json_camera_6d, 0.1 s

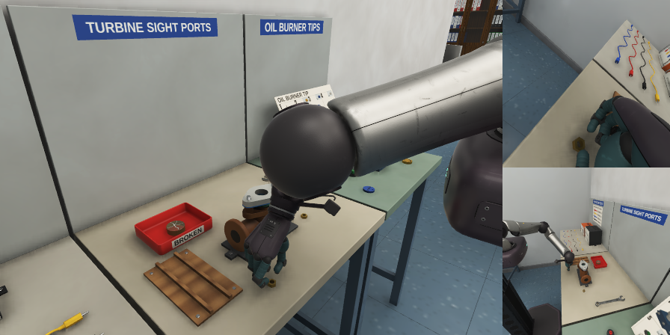R 42 240 670, 1 91 40, -62 32 -71, 15, tips 17 26 107, 17 68 108, 6 43 75, -10 40 66, -21 39 60. Base. Camera 505, -1 -92 -40
{"arm": {"position": [0.042, 0.240, 0.670], "rotation": [0.784, 0.241, -0.572, -0.621, 0.324, -0.714], "gripper": 0.015, "thumb": [0.017, 0.026, 0.107], "index": [0.017, 0.068, 0.108], "middle": [0.006, 0.043, 0.075], "ring": [-0.010, 0.040, 0.066], "little": [-0.021, 0.039, 0.060]}, "base": [0.000, 0.000, 0.000]}

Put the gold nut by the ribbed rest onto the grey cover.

{"arm": {"position": [0.042, 0.245, 0.673], "rotation": [0.792, 0.236, -0.563, -0.610, 0.328, -0.721], "gripper": 0.015, "thumb": [0.017, 0.025, 0.106], "index": [0.017, 0.068, 0.107], "middle": [0.006, 0.044, 0.075], "ring": [-0.010, 0.040, 0.066], "little": [-0.021, 0.039, 0.060]}, "base": [0.000, 0.000, 0.000]}
